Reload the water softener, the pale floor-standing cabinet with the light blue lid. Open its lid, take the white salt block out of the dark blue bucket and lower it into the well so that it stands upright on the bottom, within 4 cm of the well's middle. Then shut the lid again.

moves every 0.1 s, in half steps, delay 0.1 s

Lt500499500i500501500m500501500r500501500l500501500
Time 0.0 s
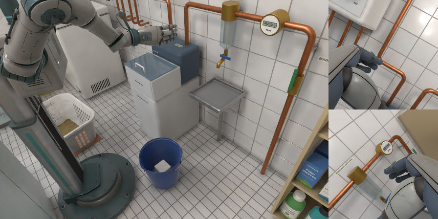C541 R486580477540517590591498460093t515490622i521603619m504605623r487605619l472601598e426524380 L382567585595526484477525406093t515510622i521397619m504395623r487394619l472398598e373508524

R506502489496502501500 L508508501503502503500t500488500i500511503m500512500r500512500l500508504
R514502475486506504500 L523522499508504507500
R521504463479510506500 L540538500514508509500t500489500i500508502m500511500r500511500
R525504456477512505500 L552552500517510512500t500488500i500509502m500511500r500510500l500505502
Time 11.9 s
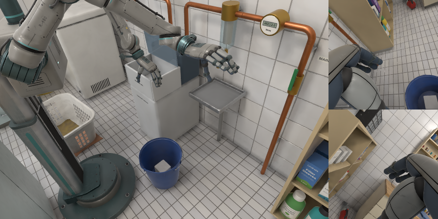C541 R533595399544580459559440446093t515490622i521603619m504605623r487605619l472602598e426523417 L461655479489599490414495551093t515510622i521397619m504395623r487394619l472399598e407539528

L497550451504534493500
L498546455502532492500
L499540460502530494500
L498532468502522494500
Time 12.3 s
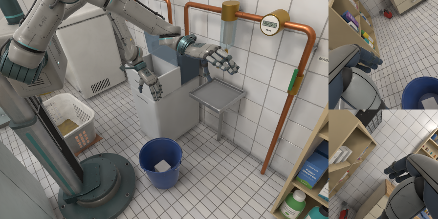C541 R533595399544580459559440446093t515490622i521603619m504605623r487605619l472602598e426523417 L460666468492600496430497571093t515510622i521397619m504395623r487394619l472399598e412552528

L499522479501516496500
L499510489
hold
hold
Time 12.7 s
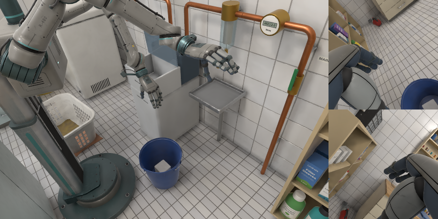C541 R533595399544580459559440446093t515490622i521603619m504605623r487605619l472602598e426523417 L460670464494600498437498578093t515510622i521397619m504395623r487394619l472399598e413556528

L498502499
R500504500 L500506500
R500512500e499512502 L500512500e501510498
R500520500e497522501 L500518500e499516497
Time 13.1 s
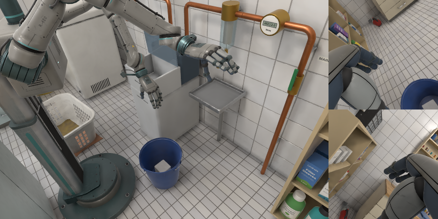C541 R532596399544580459559440446093t515490622i521603619m504605623r487605619l472602598e426524417 L460670464494600498437498578093t515510622i521397619m504395623r487394619l472399598e414557528

R500526500e498528499 L500524500e498524499
R500530500e498530499 L500530500e500530500
R500538500e500536500 L500538500e500538500
R500544500e502542501 L500544500e501542498
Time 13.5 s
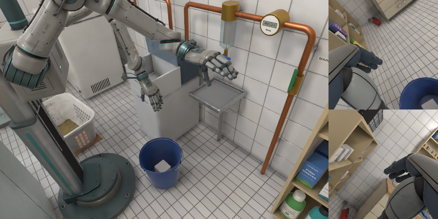C541 R532602399544580459559440446093t515490622i521603619m504605623r487605619l472602598e426531417 L460677464494600498437498578093t515510622i521397619m504395623r487394619l472399598e414564528

R500550500e502546501 L500550500e503548499
R500552500e504546501 L500552500e503548499
R500544500e502542501 L500544500e501542498
R500538500e500540500 L502538501e500538500
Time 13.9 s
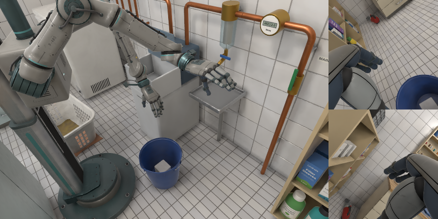C541 R532613399544580459559440446093t515490622i521603619m504605623r487605619l472602598e427541417 L460688464493600498437498578093t515510622i521397619m504395623r487394619l472399598e414574527

R500538500e498540499 L500538500e500538500
R500540500e500540500 L500540500e500540500
R500540500e500540500 L500540500e501540498
R500538500e500540500 L500538500e500538500
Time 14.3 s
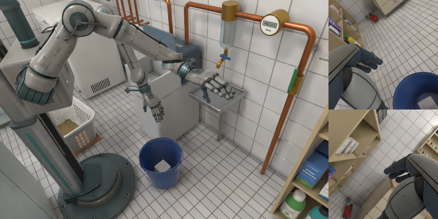C541 R532621399544580459559440446093t515490622i521603619m504605623r487605619l472602598e427550417 L460696464493600498437498578093t515510622i521397619m504395623r487394619l472399598e414583527

R500540500e500540500 L500540500e500540500
R500540500e500540500 L502540501e500540500
R500540500e500540500 L500540500e500538500
R500538500e498540499 L500538500e500536500
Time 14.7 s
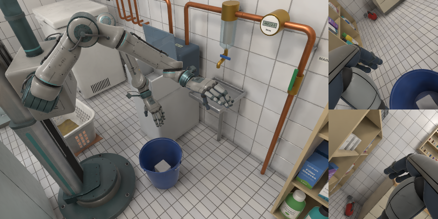C541 R532630399544580459559440446093t515490622i521603619m504605623r487605619l472602598e427559417 L460705464494600498437498578093t515510622i521397619m504395623r487394619l472399598e414592527

R500540500e500540500 L500540500e500540500
R500540500e500540500 L500542500e500540500
R500540500e500540500 L500540500e500540500
R500540500e500540500 L500538500e500538500
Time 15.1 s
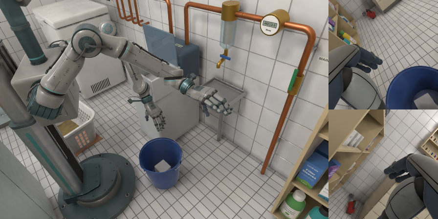C541 R532639399544580459559440446093t515490622i521603619m504605623r487605619l472602598e427568417 L460714464494600498437498578093t515510622i521397619m504395623r487394619l472399598e414601527

R500538500e500540500 L500538500e500538500
R500538500e500540500 L500538500e500538500
R500538500e500540500 L500540500e500538500
R500542500e500540500 L500542500e501540498
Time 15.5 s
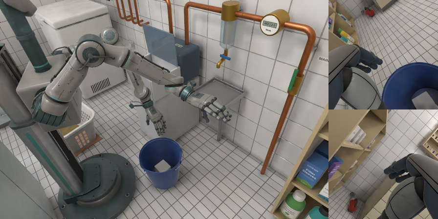C541 R532648399544580459559440446093t515490622i521603619m504605623r487605619l472602598e427576417 L460722464494600498437498578093t515510622i521397619m504395623r487394619l472399598e414609527

R500542500e500542500 L500542500e501540498
R500544500e500542500 L500542500e500542500
R500540500e500540500 L500540500e500540500
R500538500e500540500 L500538500e500538500
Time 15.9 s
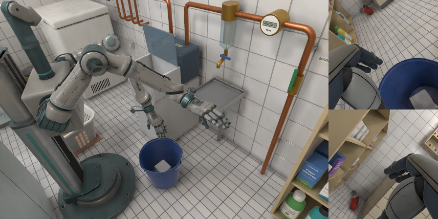C541 R532657399544580459559440446093t515490622i521603619m504605623r487605619l472602598e427585417 L460732464494600498437498578093t515510622i521397619m504395623r487394619l472399598e414618527

R500538500e500540500 L500538500e500538500
R500540500e500540500 L500542500e500540500
R500538500e500540500 L500538500e500538500
R500540500e500540500 L500540500e500538500
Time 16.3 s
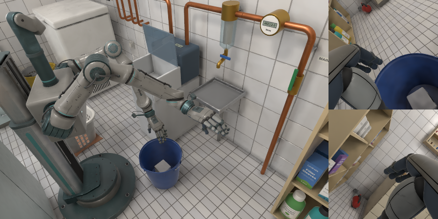C541 R532666399544580459559440446093t515490622i521603619m504605623r487605619l472602598e427594417 L460740464494600497437498578093t515510622i521397619m504395623r487394619l472399598e414627527

R500540500e500540500 L500540500e500540500
R500542500e500540500 L500542500e500540500
R500540500e500540500 L500540500e500540500
R500538500e500540500 L500538500e500538500
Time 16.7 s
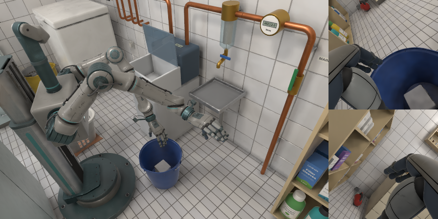C541 R532674399544580459559440446093t515490622i521603619m504605623r487605619l472602598e427603417 L460749464493600497437498578093t515510622i521397619m504395623r487394619l472399598e414636527

R500538500e500540500 L500538500e500538500
R500538500e500540500 L500538500e500538500
R500540500e501540498 L500538500e500538500
R500536500e499538497 L500536500e498536499
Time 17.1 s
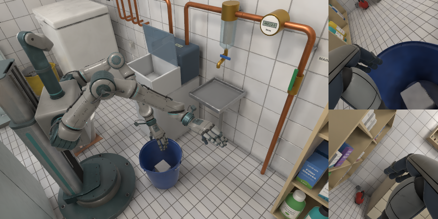C541 R532683399544580459559440446093t515490622i521603619m504605623r487605619l472602598e427612417 L460758464494600497437498578093t515510622i521397619m504395623r487394619l472399598e414644527

R500530500e496536499 L500530500e498532499
R500522500e496528499 L500524500e498524499
R500514500e498516499 L500516500e499518504
R500508500e500508500 Le499510504
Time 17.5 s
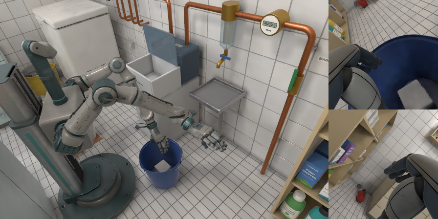C541 R533689399544580459559440446093t515490622i521603619m504605623r487605619l472602598e426617417 L460763464494600497437498578093t515510622i521397619m504395623r487394619l472399598e414650527

L500504500
hold
R500502500
hold
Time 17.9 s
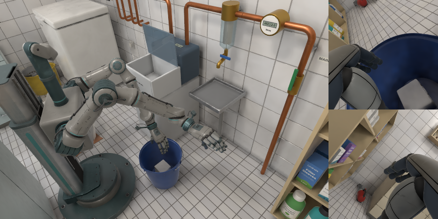C541 R533689399544580459559440446093t515490622i521603619m504605623r487605619l472602598e426618417 L460764464494600497437498578093t515510622i521397619m504395623r487394619l472399598e414650527

hold
Li500499499l501503502
Lt500507499i500492496m500496498r500498500
Lt498516494i500484491m500488493r500491496l500498499
Lt498522488i500478484m500481487r500479487l498489493
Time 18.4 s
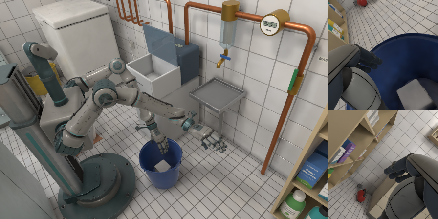C541 R533690399544580459559440446093t515490622i521603619m504605623r487605619l472602598e426618417 L460764464494600497437498578093t515514621i521392617m504393622r487393619l473401600e414650527

Lt500519486i500481484m500481486r500481486l497481485
Lt501512488m500489490r500483485l497481483
Li500495493m500491491
Lm500495495r500496495
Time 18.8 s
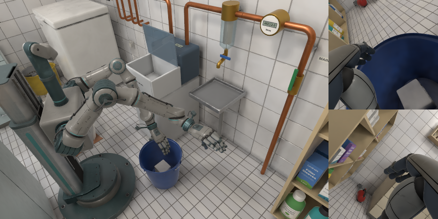C541 R533690399544580459559440446093t515490622i521603619m504605623r487605619l472602598e426618417 L460764464494600497437498578093t515536607i521371601m504373607r487371603l470381584e414650527

Lt500501499i500499499r500498497l499496494
L501510496t500492506i500512510m500511510r500509507l502504505
L509528486501500498500t500489510i500512511r500512510l501504505
L514550475501500496500t500489509i500509508m500508508r500509508l502506507
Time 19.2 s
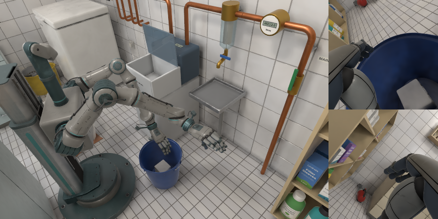C541 R532689399544580459559440446093t515490622i521603619m504605623r487605619l472602598e426618417 L460766464494600498437498578093t515534608i521375604m504374608r487372604l469379581e415653526

L519568468502500494500t500493505i500502500m500500499r500505504l501505505
L518584470t501500500i500502501m500502501r500502502l501503503
L513594481t500499501i500502502l501502502
L507596492501500498500t500493503i500504502m500504502
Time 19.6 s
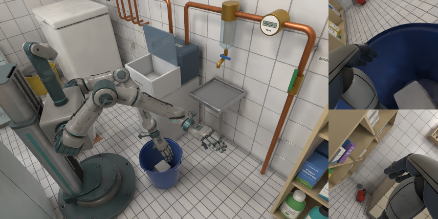C541 R533690399544580459559440446093t515490622i521603619m504605623r487605619l472602598e426618417 L464782457496600498437499578093t515526614i521381608m504379612r487380610l471385588e418669519

L503588499t500483507i500508504m500506502
L500574500t500501499i500500501m500500501
L500554500t500502500i500498500m500499500
L499534502t500497502i500501501m500501501
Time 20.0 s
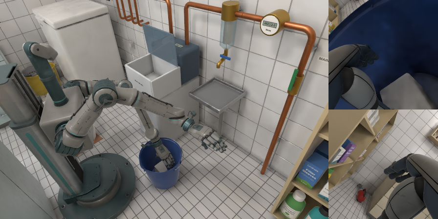C541 R533690399544580459559440446093t515490622i521603619m504605623r487605619l472602598e426618417 L465799457496600499437499578093t515518619i521385612m504383615r487380611l471386588e416686517

Lt500505497i500498499m500499500
hold
L500500500
Li500499499
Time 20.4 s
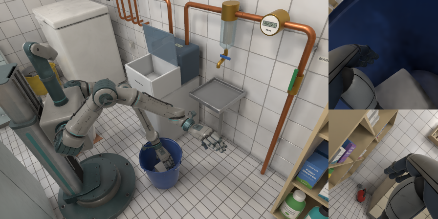C541 R533690399544580459559440446093t515490622i521603619m504605623r487605619l472602598e426618417 L465802457497600499437499578093t515523616i521383611m504381615r487380611l471386588e416688517

L501508498
L501524498
L499536497
L501536498
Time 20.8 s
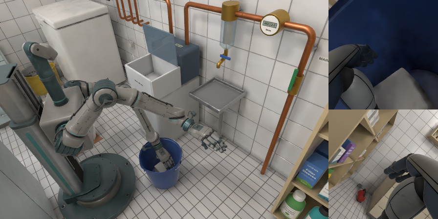C541 R533690399544580459559440446093t515490622i521603619m504605623r487605619l472602598e426618417 L465806457496600499437499578093t514524615i521382610m504381615r487380611l471386588e414693516

L501532498
L501530498
L500524500
hold
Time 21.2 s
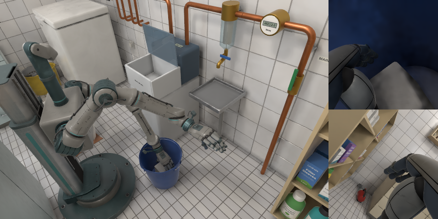C541 R533690399544580459559440446093t515490622i521603619m504605623r487605619l472602598e426618417 L465813456496600499437499578093t514524615i521382610m504381615r487380611l471386588e411700514

hold
L500500500
Lt501495502i500505504m500505504r500507504l500503503
hold
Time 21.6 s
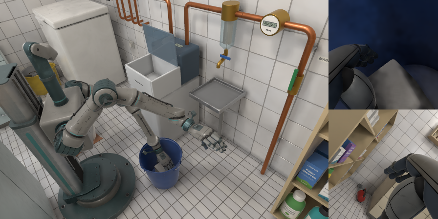C541 R533690399544580459559440446093t515490622i521603619m504605623r487605619l472602598e426618417 L465813456497600499437499578093t514524615i521383611m504382615r487381612l471386589e411701514

Li500505504m500506504r500506504l500504503
Lt500497502i500506504m500507504r500504503l500505504
Lt500501500i500507504m500507503r500504503l500505504
Lt500503498i500508504m500506503r500506503l500505504
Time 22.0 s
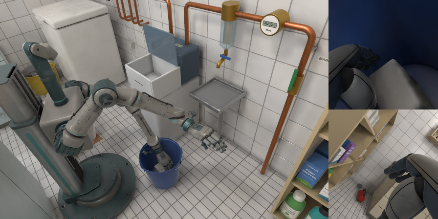C541 R533690399544580459559440446093t515490622i521603619m504605623r487605619l472602598e426618417 L465813456497600499437499578093t515520618i521391616m504391621r488389616l471392594e411701515

Lt500503498i500507503m500505502r500507503l500505504
Li500505502m500504501r500506502l500505503
Li500504502m500504501r500504501l500505503
Lm500505501r500506500l500504502
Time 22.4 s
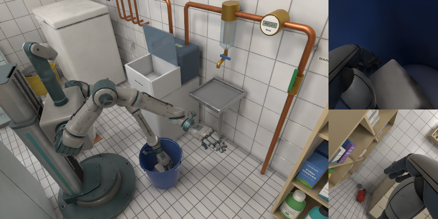C541 R533690399544580459559440446093t515490622i521603619m504605623r487605619l472602598e426618417 L465813456497600499437499578093t515522616i521398620m504396623r488396619l472398598e411701515

Lm500506501r500505500l500501501
Li500504501m500505500r500505500
Li500504501m500504500r500505500
Lm500504500r500505500l500502501
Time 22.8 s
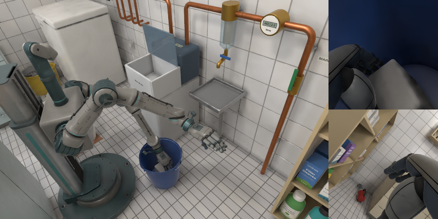C541 R533690399544580459559440446093t515490622i521603619m504605623r487605619l472602598e426618417 L465813456497600499437499578093t515522616i521402621m504402623r488403619l471399599e411701514

Li500498500m500504500r500505500l500503502
Li500497499m500504500r500505500l500502501
Lm500504500r500505500
Li500503501m500504500r500505500l501503501
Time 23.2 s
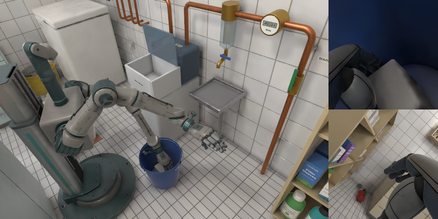C541 R533690399544580459559440446093t515490622i521603619m504605623r487605619l472602598e426618417 L465813456497600499437499578093t515522616i521400620m504407623r488409619l471402600e411701514

Li500504501m500504500r500505500l501503502
Li500504501m500504500r500505500
Li500504501m500505500r500505500l500497499
Li500502501m500505500r500505500l500502501
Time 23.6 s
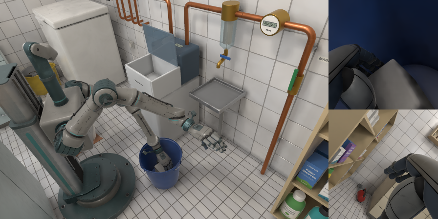C541 R533690399544580459559440446093t515490622i521603619m504605623r487605619l472602598e426618417 L465813456497600499437499578093t515522616i521405622m504412623r488415619l472404601e411701515

Li500502501m500505500r500505500l500503502
Li500504501m500505500r500505500
Li500505501m500505500r500505500l500504502
Li500505501m500506500r499500500l500504502
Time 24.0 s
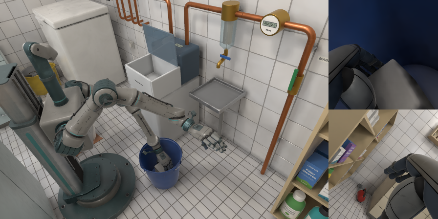C541 R533690399544580459559440446093t515490622i521603619m504605623r487605619l472602598e426618417 L465813456497600499437499578093t515522616i521409623m504418623r488419619l472408603e411701514

Li500505501m500502500r500499500l500504502
Li500505500m500500499l500504501
Ll500504501
Li500502500l500503501
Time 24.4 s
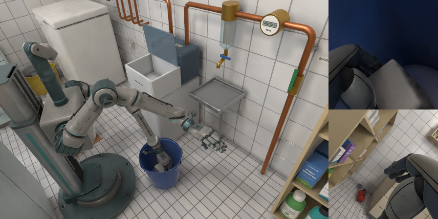C541 R533690399544580459559440446093t515490622i521603619m504605623r487605619l472602598e426618417 L465813456497600499437499578091t515522616i521416623m504418623r488418619l472413605e411701514

Li500504500l500499500
Li500505500m499500500l500499500
Lt500499500i500499500l500505501
Lt500491503i500503500m500503500r500501500l500507502
Lt501478507i500510500m500507499r500503500
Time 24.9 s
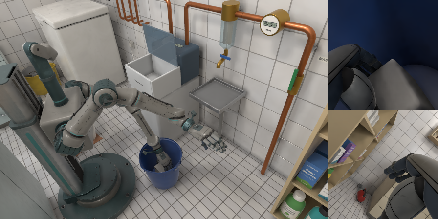C541 R533690399544580459559440446093t515490622i521603619m504605623r487605619l472602598e426618417 L465813456497600499437499578090t515522616i521416623m504417623r488418619l472416606e411701514

Lt502466507i499519499m501511498r500505500l500502500
Lt502466505i499521498m500512498r500506499l500502500
Lt501466503i499526496m500517497l500503501
Lt499464501i500528496r500507499
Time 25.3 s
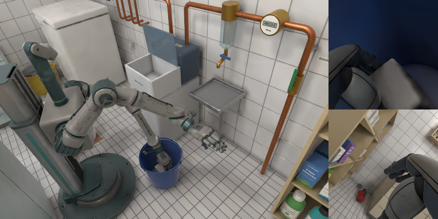C541 R533690399544580459559440446093t515490622i521603619m504605623r487605619l472602598e426618417 L465813457496600499437498578080t517512621i520417623m504417623r487418619l472418606e411700514

L496504499499500497500t498465500m501519496l501500500
Lt496465500l501503500
L494504500
hold
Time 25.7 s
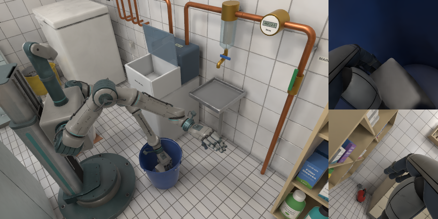C541 R532690399544580459559440446093t515490622i521603619m504605623r487605619l472602598e426618417 L466813456497600499437499578079t517511622i521416623m503417623r487418619l472418606e411700514

Lt494466500r501508500l501499500
Ll501507502
L498498499
L498492499t493467500r501507499l500502500
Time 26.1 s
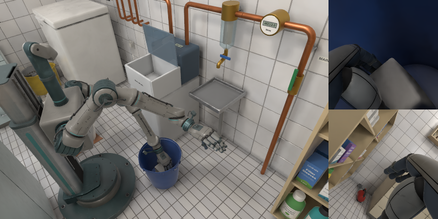C541 R532690399544580459559440446093t515490622i521603619m504605623r487605619l472602598e426618417 L465813457496600500437498578079t518511622i521416623m504417623r487418620l472418606e412699514

L500484500t492467500l500504501
L503474499
L505458497t491467500l501504501
L505444497
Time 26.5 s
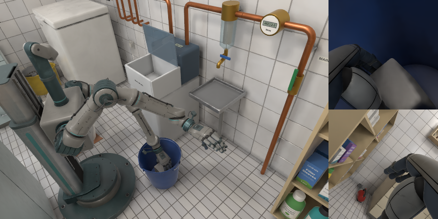C541 R533690399544580459559440446093t515490622i521603619m504605623r487605619l472602598e426618417 L465811456497600499437499578079t517511622i521416623m504417623r488418619l472419607e413696516

L504424501t490467500
L502416501
L502410501t500462500i499526497m501517497r500505500l500502500
L501404498
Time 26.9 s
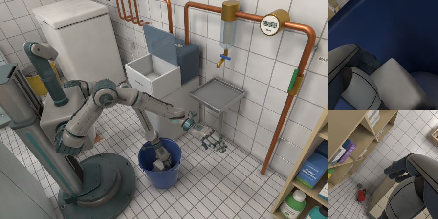C541 R533690399544580459559440446093t515490622i521603619m504605623r487605619l472602598e426618417 L465797456498600498437500578079t516511622i521416623m504417623r488418619l473418606e418680518

L501394498
L501388498
L499386497t495463500i500528497m500518496
L497382495
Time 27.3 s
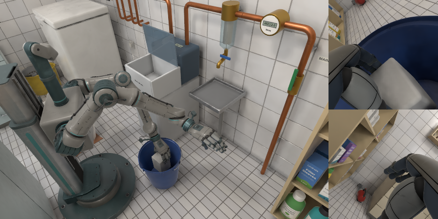C541 R533690399544580459559440446093t515490622i521603619m504605623r487605619l472602598e426618417 L464776456498600498437500578079t520510622i520416623m504417624r487418620l472419606e418658518

L497382495
L497384495t493463499
L497388495
L497394495
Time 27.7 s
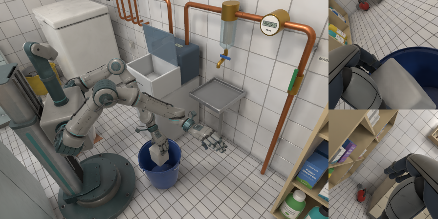C541 R533690399544580459559440446093t515490622i521603619m504605623r487605619l472602598e426618417 L463754455498600499437500578079t519510622i520415623m503417624r487418620l472419606e413638518

L499406497
L499422497t492463499m501518496r501506499
L501448498
hold
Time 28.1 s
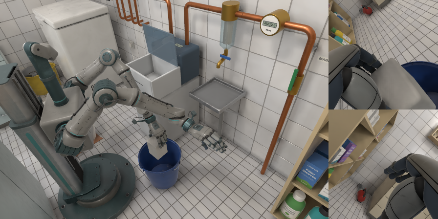C541 R533690399544580459559440446093t515490622i521603619m504605623r487605619l472602598e426618417 L462737454498600499437500578079t519510622i520415623m503417624r488417620l472418606e407628518

L500488500
hold
L500488500
Lt492463499l501503500
hold
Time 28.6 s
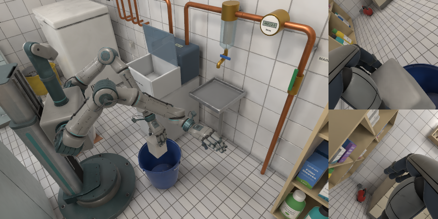C541 R533690399544580459559440446093t515490622i521603619m504605623r487605619l472602598e426618417 L462736454497600499437499578079t518510622i521415623m503417624r488417619l472418606e407628518

Lt492463499l501502500e503510511
Ll501498500e503512516
Le503516522
Le503520528
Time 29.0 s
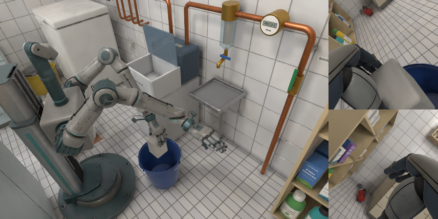C541 R533690399544580459559440446093t515490622i521603619m504605623r487605619l472602598e426618417 L462736454497600499437499578079t516510622i521415623m504416624r488416619l473416606e407628518

Ll500502501e505526537
Lt496464500r500507500l500504501e504532546
L499488497500502500500e505540554
Le505544561
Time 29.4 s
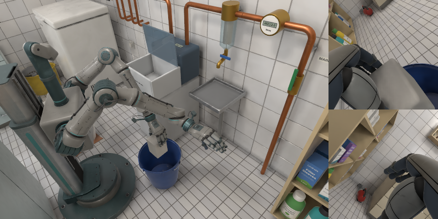C541 R533690399544580459559440446093t515490622i521603619m504605623r487605619l472602598e426618417 L462736454496600498438499579079t515510622i521415623m503416624r488416619l473416606e407629520

L505488504
hold
hold
hold
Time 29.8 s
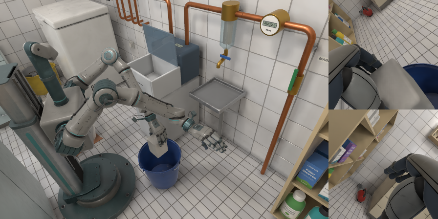C541 R533690399544580459559440446093t515490622i521603619m504605623r487605619l472602598e426618417 L463736455497600498438500578079t516510622i521415623m503416624r487417620l473417606e407634526

L497474501t496464500l499503501
L498456506500498500500
L499440510t501462500i500527497r500505500l500502501
L498434512
